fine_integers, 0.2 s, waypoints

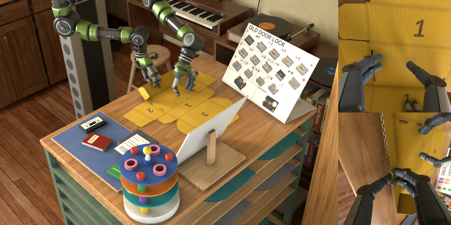R 461 -11 38, 62 1 -79, 79 1 62, 0, tips 0 -9 145, 12 7 146, -12 7 147. L 592 48 30, 0 0 -100, 0 -100 0, 51, tips 0 34 146, 12 -33 146, -12 -34 147. Base. Camera 1784 -1127 1160, -59 54 -60, 69 72 -4
46119,-1093,3750,18277,18473,6384,0,0,-919,14498,1152,684,14606,-1151,663,14670,59170,4835,2964,-31401,-16,-62,5089,0,3438,14560,1152,-3322,14645,-1152,-3399,14667,0,0,0

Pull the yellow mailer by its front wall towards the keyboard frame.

43849,-1276,3691,18343,18407,6350,0,0,25,14073,1151,72,14350,-1152,-191,14363,59155,4839,2806,-31401,-17,-79,5142,0,3404,14587,1152,-3360,14651,-1152,-3385,14654,-3,-8,-2
